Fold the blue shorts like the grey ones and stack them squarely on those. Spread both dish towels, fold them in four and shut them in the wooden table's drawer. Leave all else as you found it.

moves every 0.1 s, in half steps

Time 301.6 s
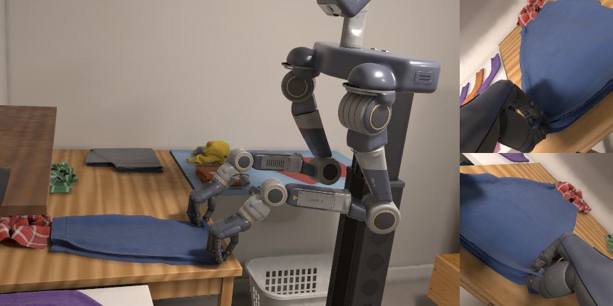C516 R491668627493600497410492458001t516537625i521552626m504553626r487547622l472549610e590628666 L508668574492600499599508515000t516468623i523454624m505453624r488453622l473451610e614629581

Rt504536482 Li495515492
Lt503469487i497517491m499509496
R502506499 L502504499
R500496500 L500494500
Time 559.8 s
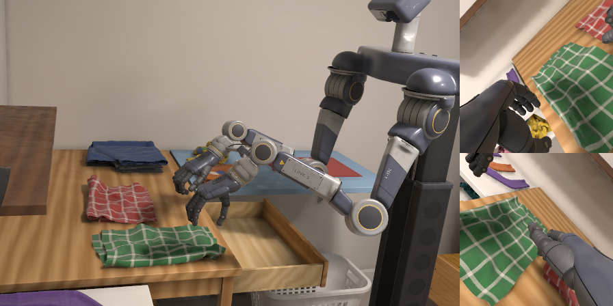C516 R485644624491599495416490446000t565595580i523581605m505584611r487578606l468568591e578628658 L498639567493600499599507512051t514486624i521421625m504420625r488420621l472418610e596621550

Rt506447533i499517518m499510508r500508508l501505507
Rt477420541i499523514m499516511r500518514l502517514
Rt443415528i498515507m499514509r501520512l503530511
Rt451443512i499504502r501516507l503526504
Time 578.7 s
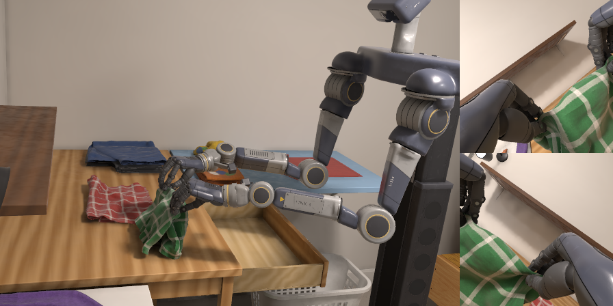C516 R465638619446573458443431455000t516537624i521552626m503551626r488547622l472549609e581631663 L477638580431572504572569496000t515463626i522448626m501450626r488453622l472451609e607630563

R531510516501498498500 L532510518499500496500
R531510516501498498500 L531510516
R530510519501500498500 L531510516501500498500
R529514517503500497500 L529514517501502496500
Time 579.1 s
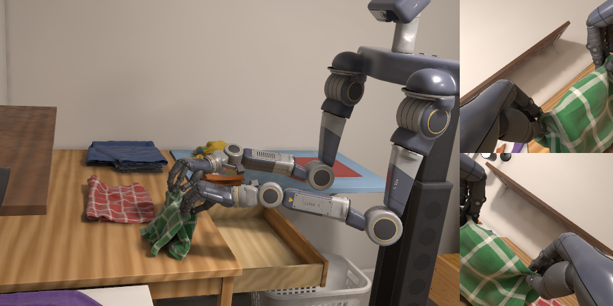C516 R471640623447574458442433454000t516537624i521552626m503551626r488547622l472549609e587633667 L484640584433574504574567496000t515463626i522448626m501450626r488453622l472451609e613632566

R529518515505500495500 L529518517498502494500
R528520513503500495500 L529520515498500494500
R528520513503500495500 L527522515500500494500
R529520515505500495500 L527520515500500494500
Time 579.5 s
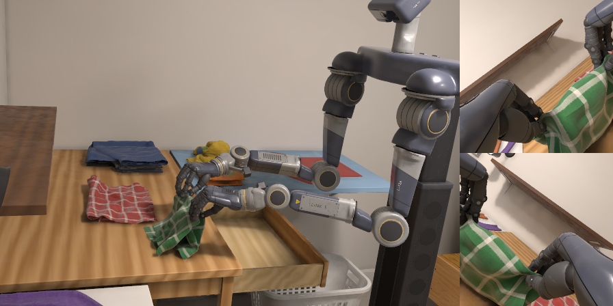C516 R478645626450577460439436453000t516537624i521552626m503551626r488547622l472549609e593634670 L490645587436577504577564495000t515463626i522448626m501450626r488453622l472451609e618633569

R526520514 L526518514500500494500
R517512508501500498500 L517512508
hold
L502500499
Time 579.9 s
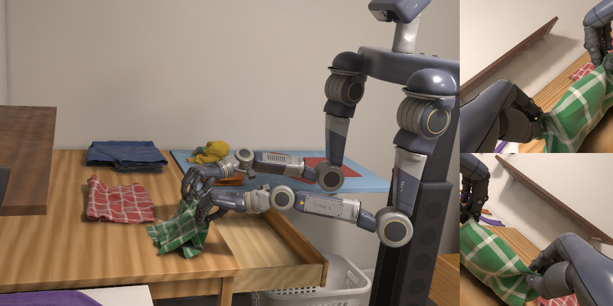C516 R481648628452579462438438452000t516537624i521552626m503551626r488547622l472549609e596634672 L493648589439579504579562495000t515463626i522448626m501450626r488453622l472451609e621634570

hold
hold
hold
R505512503502500499500 L505512503499500498500
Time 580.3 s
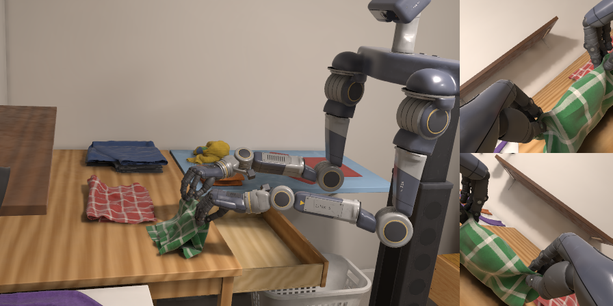C516 R481648628452579462438439451000t516537624i521552626m503551626r488547622l472549609e596634672 L493648589439579504579561495000t515463626i522448626m501450626r488453622l472451609e621634570

R507526504503500497500 L505526505499500496500
R507530504 L505532505499500496500
R505530503501500498500 L507532504499500496500
R507530502503500497500 L507530504499500496500
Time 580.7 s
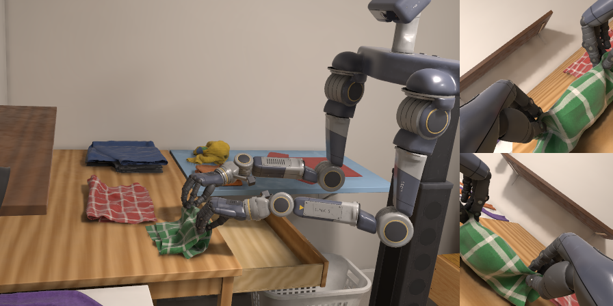C516 R482655629454581463436441450000t516536624i521552626m503551626r488547622l472549609e597634672 L495656590441581504581559495000t515463626i522448626m501450626r488453622l472451609e622634571

R507528504503500497500 L505528503501500496500
R505518503 L504516501
hold
hold
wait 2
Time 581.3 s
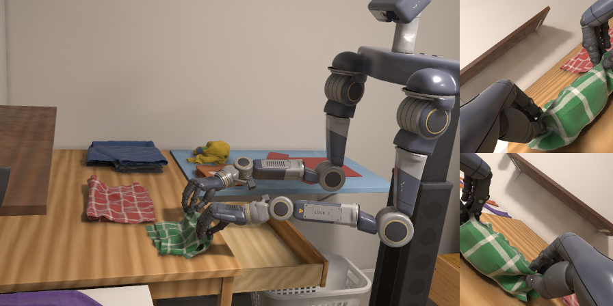C516 R483659629455582464436442450000t516536624i521552626m503551626r488547622l472549609e597634673 L495659590443582504582557495000t515463626i522448626m501450626r488453622l472451609e622634571

B499500500
B491499500
B476497500
R509496502500500500500 B461496499
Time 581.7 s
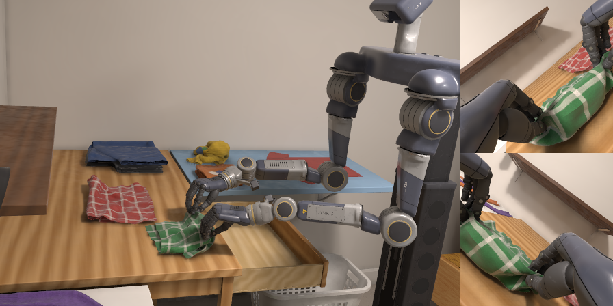C516 R488660632455582465435443449000t516536624i521552626m503551626r488547622l472549609e602634674 L500660592443582504582557495000t515463626i522448626m501450626r488453622l472451609e627634573

B452495499
B449494499
B454494500
B465496500
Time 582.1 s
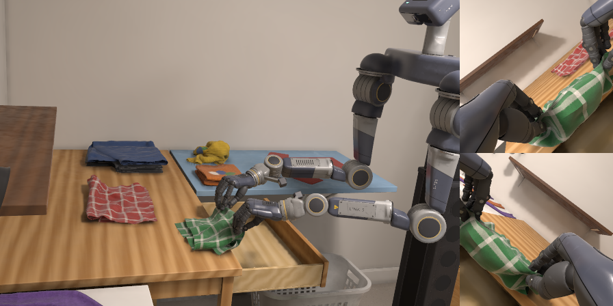C516 R510658641454582464436442450000t516536624i521552626m503551626r488547622l472549609e622634683 L522658602442582504581558494000t515463626i522448626m501450626r488453622l472451609e647634581

B482498500
R491504496
hold
hold
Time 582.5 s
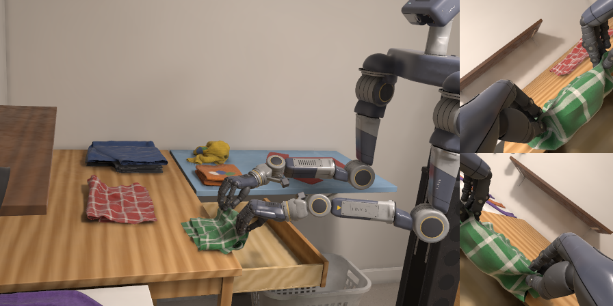C516 R510659641455582465435443450000t516536624i521552626m503551626r488547622l472549609e625634684 L522659602443582504582557495000t515463626i522448626m501450626r488453622l472451609e650634583

hold
hold
hold
hold
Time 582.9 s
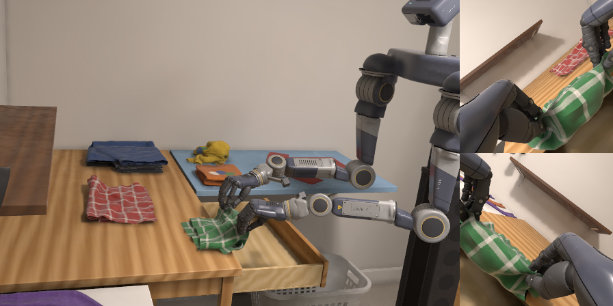C516 R511658642455582465435443450000t516536624i521552626m503551626r488547622l472549609e626634685 L524658603443582504582558494000t515463626i522448626m501450626r488453622l472451609e650634583

hold
hold
hold
hold
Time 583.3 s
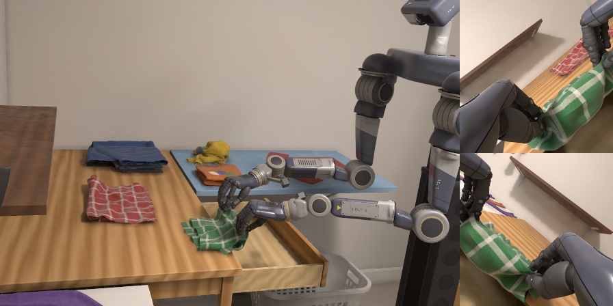C516 R511659642455582465435443450000t516536624i521552626m503551626r488547622l472549609e626634684 L523659602443582504582557495000t515463626i522448626m501450626r488453622l472451609e650634583

R509512504 L509512504
R514526507 L514526507499500498500
R516530506502500499500 L517532508
R514530507 L517530508
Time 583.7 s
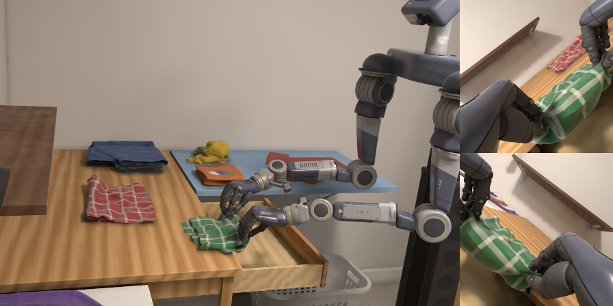C516 R513664643455582465435443449000t516536624i521552626m503551626r488547622l472549609e628634686 L526664604444582504582557494000t515463626i522448626m501450626r488453622l472451609e652634584

R517530508499498498500 L517530508
R517530508 L515530508499500498500
R514532507502500499500 L514534507
R512536505 L512534505
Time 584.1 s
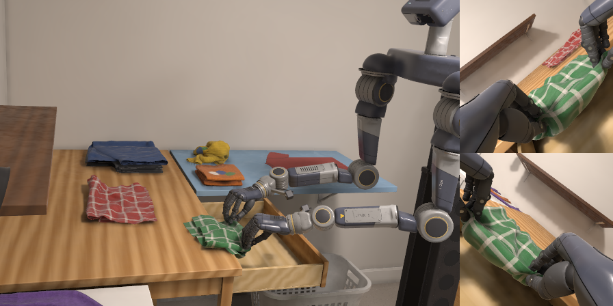C516 R516672644456583466435444448000t516536624i521552626m503551626r488547622l472549609e630634687 L529672605444583504583556494000t515463626i522448626m501450626r488453622l472451609e654634586

R512536505501500498500 L512536505
R512536505 L512536505499500498500
R512536505 L512536505
R512534505 L512534505501498498500
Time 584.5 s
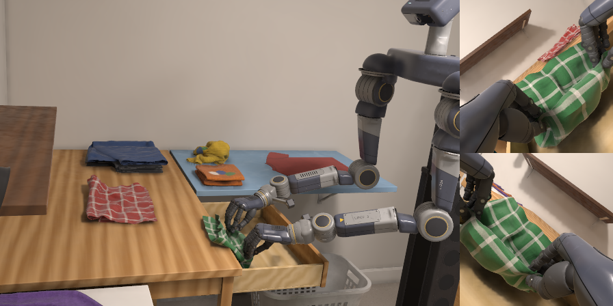C516 R519680645457584466434445448000t516536624i521552626m503551626r488547622l472549609e630634687 L531680606446584504584554494000t515463626i522448626m501450626r488453622l472451609e655634588

R516528506501500498500 L517528508
R521522507 L521522507499500498500
R522518506501500498500 L522520506
R524518506503500497500 L522518506499500498500
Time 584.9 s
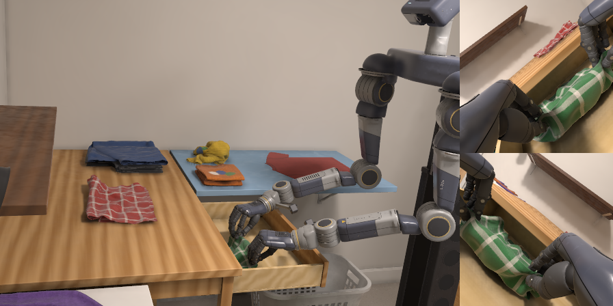C516 R523685647459585467433447448000t516536625i521552626m503551626r488547622l472549609e632634688 L535685608447585503585553494000t515463626i522448626m501450626r488453622l472451609e657634588

R522518506 L522518506499500498500
R522516506501500498500 L522518506499500498500
R525512508503500497500 L523514508501500496500
R525504508503500497500 L525506508500500494500
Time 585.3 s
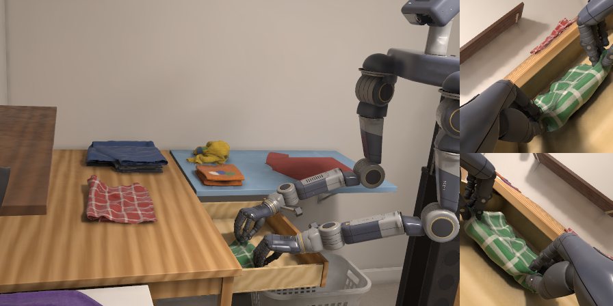C516 R528689649460586469432450447000t516536625i521552626m503551626r488547622l472549609e636634691 L540689610450586504586550495000t515463626i522448626m501450626r488453622l472451609e660634588

R527502507503500495500 L527502507498500494500
R526502505503500495500 L527504507498500494500
R526504505505500495500 L525504508500500494500
R524502506505500495500 L525504508500500494500
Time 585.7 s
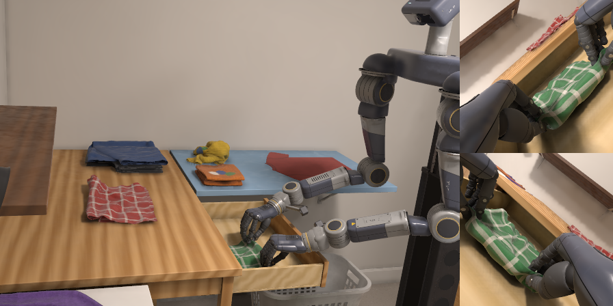C516 R534690650464589472430454445000t516536625i521552626m503551626r488547622l472549609e640633694 L546690611454589503589546494000t515463626i522448626m501450626r488453622l472451609e664634587

R522502506503500495500 L522502506500500494500
R521500507503500497500 L522502506500500494500
R522500506503500497500 L522500506498500494500
R520500505503500495500 L521500507498500494500
